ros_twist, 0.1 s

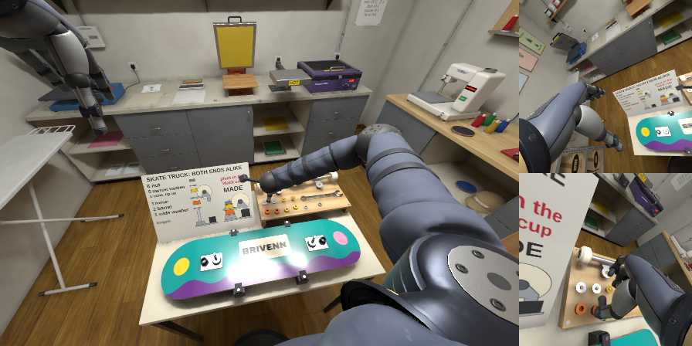R 563 -322 992, 2 -2 -100, 74 -67 3, 27, tips 16 18 107, 16 76 107, 6 43 75, -10 40 66, -22 39 59. L 468 49 1504, 0 0 -100, -100 0 0, 96, tips 15 12 123, 21 -106 124, 4 -106 125, -13 -107 122, -28 -104 102. Base. Camera 123 -38 1629, 64 -33 -70, -46 -89 0

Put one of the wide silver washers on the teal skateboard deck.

right_twist: {linear: {x: 0.041, y: 0.046, z: -0.160}, angular: {x: 0.01, y: 0.01, z: -0.19}}
right_gripper: {position: 0.027}
right_thumb: {thumb_x: 0.000, thumb_y: 0.000, thumb_z: 0.000}
right_index: {index_x: 0.000, index_y: 0.000, index_z: 0.000}
right_middle: {middle_x: 0.000, middle_y: 0.000, middle_z: 0.000}
right_ring: {ring_x: 0.000, ring_y: 0.000, ring_z: 0.000}
right_little: {little_x: 0.000, little_y: 0.000, little_z: 0.000}
left_twist: {linear: {x: 0.000, y: 0.000, z: 0.000}, angular: {x: 0.00, y: 0.00, z: 0.00}}
left_gripper: {position: 0.096}
left_thumb: {thumb_x: 0.000, thumb_y: 0.000, thumb_z: 0.000}
left_index: {index_x: 0.000, index_y: 0.000, index_z: 0.000}
left_middle: {middle_x: 0.000, middle_y: 0.000, middle_z: 0.000}
left_ring: {ring_x: 0.000, ring_y: 0.000, ring_z: 0.000}
left_little: {little_x: 0.000, little_y: 0.000, little_z: 0.000}
cmd_vel: {linear: {x: 0.000, y: 0.000}, angular: {z: 0.00}}
